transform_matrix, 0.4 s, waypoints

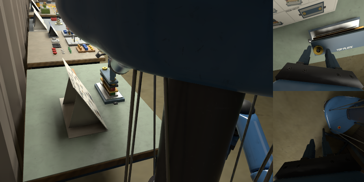R 293 -116 80, 11 5 -99, -97 24 -9, 26. L 611 563 161, 0 0 -100, 94 35 0, 48. Base. Camera -506 -16 691, 84 32 -44, 38 -93 5
right matrix: -0.233 -0.966 0.108 0.293 -0.970 0.240 0.049 -0.116 -0.073 -0.093 -0.993 0.080; gripper: 0.026
left matrix: -0.348 0.937 -0.005 0.611 0.937 0.348 0.004 0.563 0.005 -0.003 -1.000 0.161; gripper: 0.048
base: 0.000 0.000 0.000

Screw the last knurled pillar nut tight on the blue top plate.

right matrix: -0.233 -0.966 0.107 0.293 -0.970 0.239 0.047 -0.116 -0.071 -0.093 -0.993 0.080
left matrix: -0.348 0.937 -0.020 0.611 0.937 0.348 -0.013 0.563 -0.005 -0.023 -1.000 0.221; gripper: 0.060
